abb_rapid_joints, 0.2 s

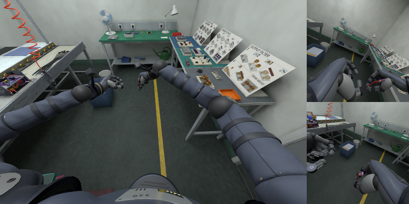R joints 72 3 -69 65 65 -58 41, 621 148 312, -21 37 -90, 91 42 -4, 0, tips 14 39 124, 17 55 125, 7 45 63, -10 43 56, -22 42 51. L joints 45 71 -55 118 28 -28 124, 585 228 370, 43 -79 -44, -88 -48 0, 8, tips 18 -30 107, 18 -63 108, 6 -44 74, -9 -40 66, -21 -39 60. Torso joints 760. Base. Head 6 49. Camera 128 8 744, 66 7 -75, 10 -100 0
T_ROB_R: MoveAbsJ [72.4,3.3,-68.7,65.1,64.6,-58.3,40.6], vmax, fine, tool0;
T_ROB_R: g_MoveTo 0.0;
T_ROB_R: Set_thumb [14.5,38.8,124.0];
T_ROB_R: Set_index [16.7,54.9,124.9];
T_ROB_R: Set_middle [6.6,45.2,62.8];
T_ROB_R: Set_ring [-10.0,43.0,55.8];
T_ROB_R: Set_little [-21.8,41.7,51.1];
T_ROB_L: MoveAbsJ [44.5,71.0,-55.0,117.6,28.0,-27.9,123.8], vmax, fine, tool0;
T_ROB_L: g_MoveTo 8.5;
T_ROB_L: Set_thumb [17.6,-30.0,106.8];
T_ROB_L: Set_index [17.9,-63.2,108.3];
T_ROB_L: Set_middle [5.9,-43.6,73.7];
T_ROB_L: Set_ring [-9.5,-40.5,65.5];
T_ROB_L: Set_little [-21.5,-39.4,59.6];
Set_torso [760.1];
Set_base [0.0,0.0,0.0];
Set_head [5.7,48.6];

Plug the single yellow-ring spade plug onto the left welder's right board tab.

T_ROB_R: MoveAbsJ [72.4,3.4,-68.7,65.3,64.5,-58.3,40.8], vmax, fine, tool0;
T_ROB_R: Set_thumb [15.6,48.9,120.8];
T_ROB_R: Set_index [18.2,46.1,121.4];
T_ROB_R: Set_middle [6.6,45.2,62.7];
T_ROB_R: Set_ring [-10.1,43.3,55.6];
T_ROB_R: Set_little [-21.2,40.8,51.8];
T_ROB_L: MoveAbsJ [44.5,71.1,-55.0,117.7,27.9,-28.0,123.9], vmax, fine, tool0;
T_ROB_L: g_MoveTo 9.1;
T_ROB_L: Set_thumb [17.6,-29.9,106.8];
T_ROB_L: Set_index [17.9,-63.1,108.2];
T_ROB_L: Set_middle [5.8,-43.7,73.9];
T_ROB_L: Set_ring [-9.5,-39.9,65.3];
T_ROB_L: Set_little [-21.4,-39.4,59.7];
Set_base [3.0,0.0,0.3];
